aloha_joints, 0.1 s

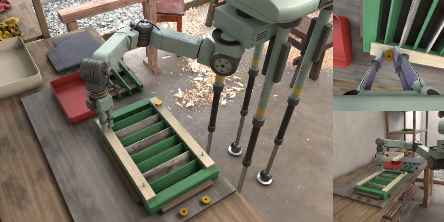R joints 55 98 -80 95 -81 100 -149, 747 -66 104, 0 0 -100, -17 99 0, 25. Torso joints 588. Base. Camera 1007 747 981, -39 -59 -71, -83 56 0
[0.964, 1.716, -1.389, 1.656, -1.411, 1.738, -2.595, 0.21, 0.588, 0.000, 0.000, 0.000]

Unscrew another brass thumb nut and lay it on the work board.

[0.960, 1.719, -1.384, 1.650, -1.408, 1.744, -2.651, 0.00, 0.588, 0.000, 0.000, 0.000]
